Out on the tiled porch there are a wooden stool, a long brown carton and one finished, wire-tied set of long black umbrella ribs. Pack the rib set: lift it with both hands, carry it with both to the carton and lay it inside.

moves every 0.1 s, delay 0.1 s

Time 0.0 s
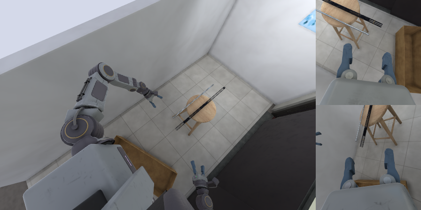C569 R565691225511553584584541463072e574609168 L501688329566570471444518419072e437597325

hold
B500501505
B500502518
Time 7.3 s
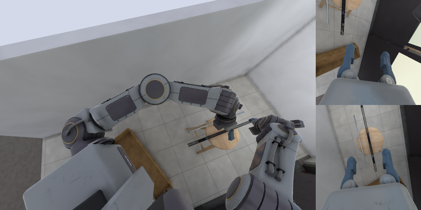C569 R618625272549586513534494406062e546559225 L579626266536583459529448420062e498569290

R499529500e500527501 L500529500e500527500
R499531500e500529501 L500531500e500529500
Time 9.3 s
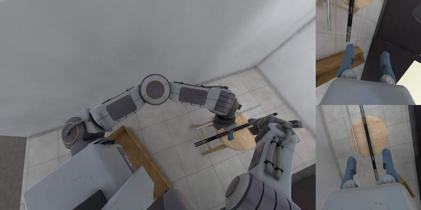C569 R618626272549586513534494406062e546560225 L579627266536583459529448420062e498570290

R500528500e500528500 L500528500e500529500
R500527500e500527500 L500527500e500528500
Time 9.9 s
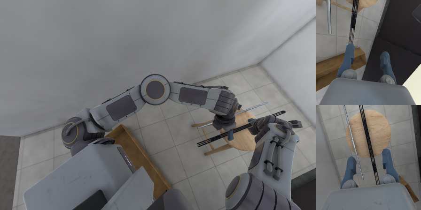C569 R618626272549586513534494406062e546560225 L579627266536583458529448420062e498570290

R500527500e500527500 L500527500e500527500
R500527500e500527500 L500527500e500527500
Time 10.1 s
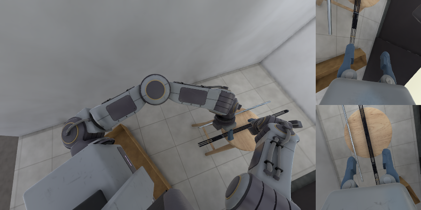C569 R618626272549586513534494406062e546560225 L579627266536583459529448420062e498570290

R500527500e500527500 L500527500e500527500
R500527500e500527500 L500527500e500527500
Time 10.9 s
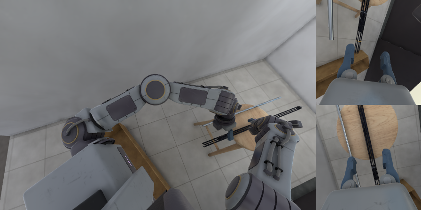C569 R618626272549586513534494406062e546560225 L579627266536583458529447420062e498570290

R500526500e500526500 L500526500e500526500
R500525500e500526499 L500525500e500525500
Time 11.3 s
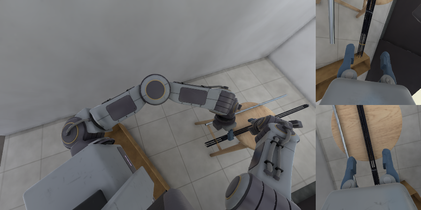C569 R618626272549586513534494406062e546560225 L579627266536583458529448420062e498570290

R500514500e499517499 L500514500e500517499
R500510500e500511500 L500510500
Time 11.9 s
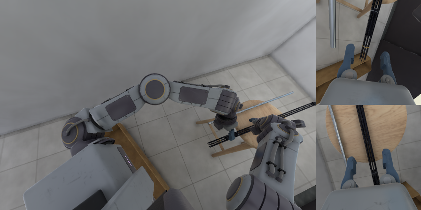C569 R618624272549586513534494406062e546559225 L579625266536583458529448420062e498569290

R504508501501500501500 L503508497
R509517503 L507516493501500500500
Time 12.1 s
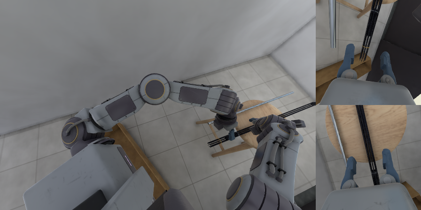C569 R618624272549586513534494406062e546559225 L579625266536583458529448420062e498569290

R515526504501500502500 L511525489
R518530504501500501500 L514529486
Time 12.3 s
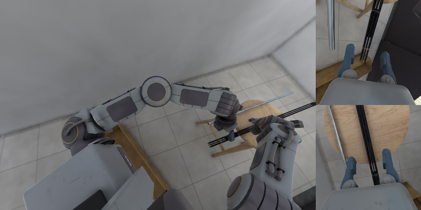C569 R620627272548587513534495406062e547561225 L580628265536584459529448420062e499570289

R518532504 L514530485
R517531504 L512529486
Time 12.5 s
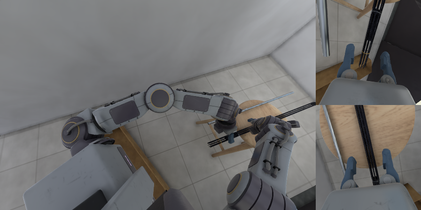C569 R623632273547587513534496406062e550566225 L582633263536584459529448420062e501574286

R513525504 L510524489
R510519503 L507517492
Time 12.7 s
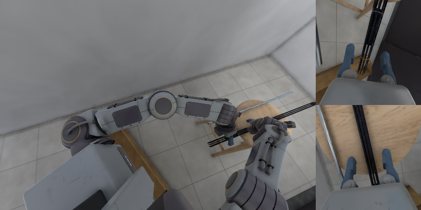C569 R625637274547587513534496406062e553573224 L584638260536584459529448420062e504578282

L504510495
hold
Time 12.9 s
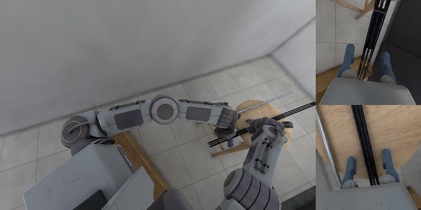C569 R627640274547587513534496406062e555578224 L585640259536584459529448420062e505581279

hold
R500501501 L500500500500500499460
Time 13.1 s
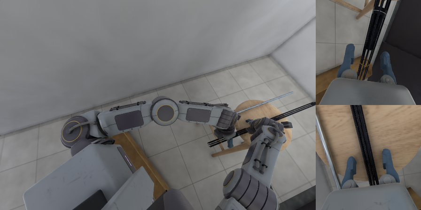C569 R627641274547587514534496406062e556580224 L586641259536584459529448420062e505581278

L500500500500500500460
L500500500500500500460
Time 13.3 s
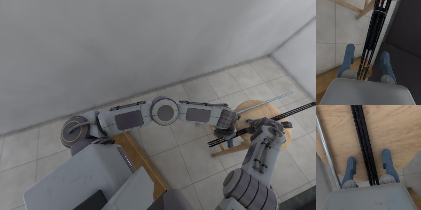C569 R627641275547587514534496406062e556580224 L586641259537584459529448419062e505581278

hold
L500500500500500500460
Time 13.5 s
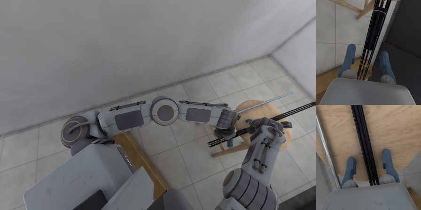C569 R627641275548587514534496406062e556580224 L586641259536584459529448419053e505581278

L500500500500500500460
L500500500500500500460
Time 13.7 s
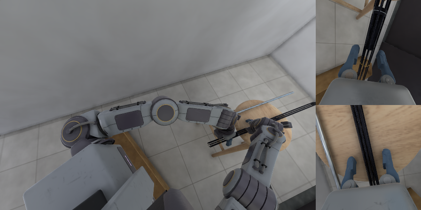C569 R627641275548587514534496406062e556580224 L586641259536584459529448419036e505581278

hold
hold
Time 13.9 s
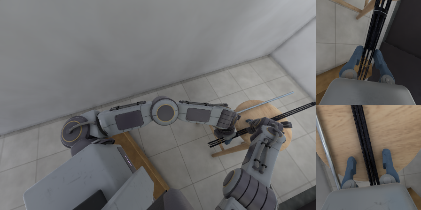C569 R627641275548587514534496406062e556580224 L586641259536584459529448419023e505581278

hold
hold
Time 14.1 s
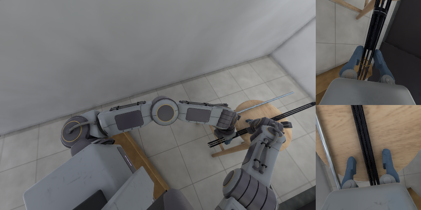C569 R627641275548587514534496406062e556580224 L586641259536584459529448419022e505581278

hold
hold
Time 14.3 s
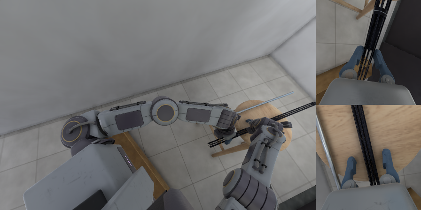C569 R627641275548587514534496406062e556580224 L586641259536584459529448419022e505581278

hold
L490501497
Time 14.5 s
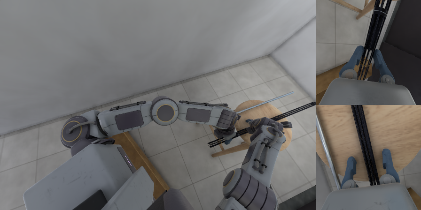C569 R627641275548587514534496406062e556580224 L586641259536584459529448419022e505582278

R500500499 L478501493499499500500
L462501488
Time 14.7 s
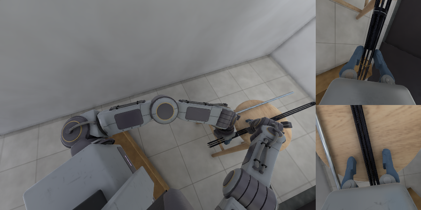C569 R627641275548587514534496406062e556580224 L584641258537584459529448420022e505581279

R498500500 L449499483
L442499480
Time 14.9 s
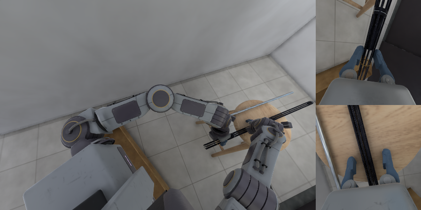C569 R627641274548587514534496406062e556580224 L578642256538583460530448420022e501579287

L441499479
L451500482
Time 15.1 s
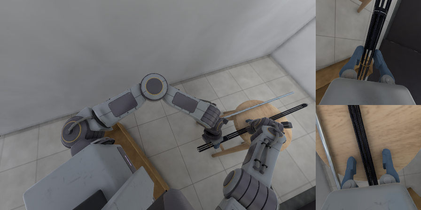C569 R627641274547587514534496406062e556580224 L569641253538583460530448420022e497577295

L462500486
L477500492
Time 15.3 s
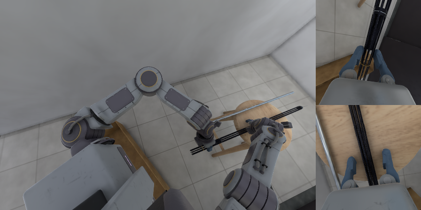C569 R627641274547587514534496406062e556580224 L561641250538583460530448420022e493577301

L489500496500501501500
hold
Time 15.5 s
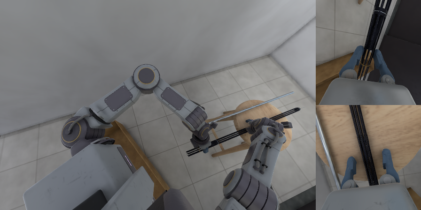C569 R627641274547587514534496406062e556580224 L557641248538583459529448420022e491576303

R500500500500500500460
R500500500500500500460
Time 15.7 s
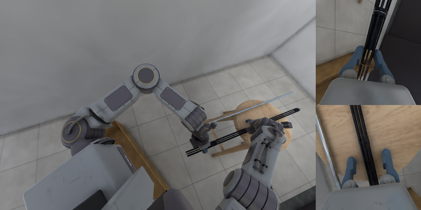C569 R627641274548587514534496406062e556580224 L557641248537583459529448420022e491576304

R500500500500500500460
R500500500500500500460
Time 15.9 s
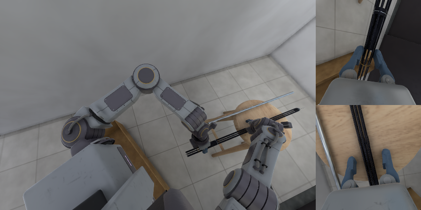C569 R627641274547587514534496406058e556580224 L557641248537583459529448420022e491576304

R500500500500500500460
R500500500500500500460
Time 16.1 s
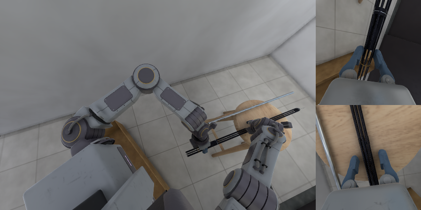C569 R627641274547587514534496406042e556580224 L557641248537583459529448420022e491576303

R500500500500500500463
hold
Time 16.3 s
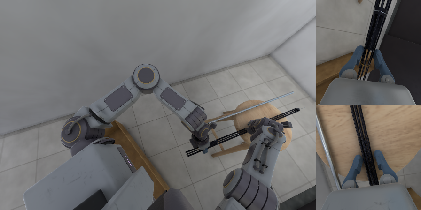C569 R627641274547587514534496406026e556580224 L556641248537583459529448420022e491576304

hold
hold
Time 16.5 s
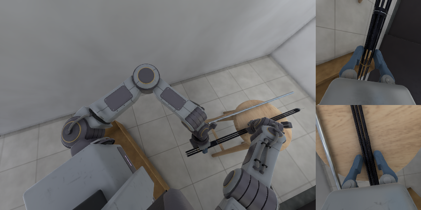C569 R627641274548587514534496406025e556580224 L556641248537583459529448420022e491576304

L500500500
hold
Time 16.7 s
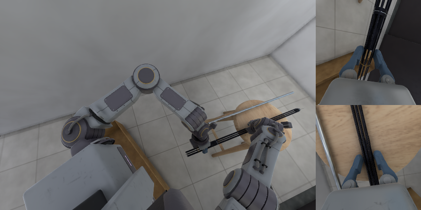C569 R627641274547587514534496406025e556580224 L556641248537583459529448420022e491576303

hold
hold
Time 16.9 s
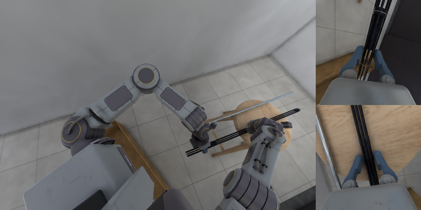C569 R627641274548587514534496406025e556580224 L556641248537583459529448420022e491576304

R499493499 L498493499
R497484498 L496484498
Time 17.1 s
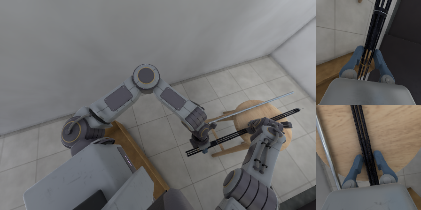C569 R627641274547587514534496406025e556580224 L556641248537583459529448420022e491576304

R493467497 L492468497
R490454496 L489455496
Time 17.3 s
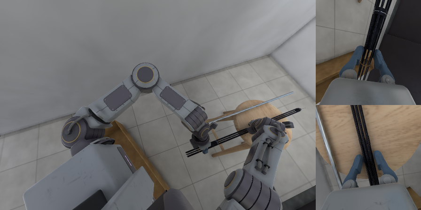C569 R626638274547587514534496406025e555578224 L556638248537583459529448420022e490575304

R489452496 L488453496
R491459496 L490461496e491482503
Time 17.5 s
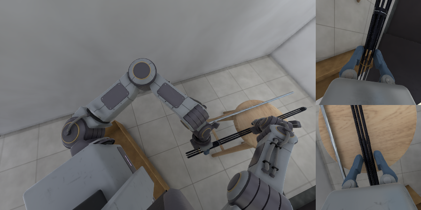C569 R625630273548587514534496406025e553571224 L554630247537584459530448420022e489571304

R494474497 L493476498e495492502
L497488498
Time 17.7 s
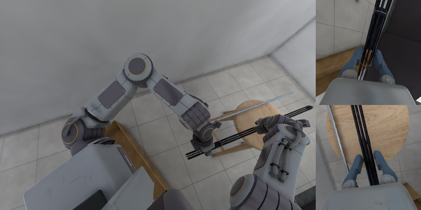C569 R623624273548587514534496406025e551564224 L552624246537584459530448420022e487567304

hold
L500499500
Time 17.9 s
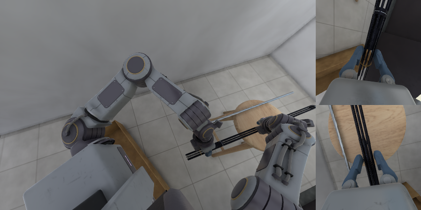C569 R623622272548587514534496406025e550562223 L552622246537583459529448420022e487567305

hold
hold
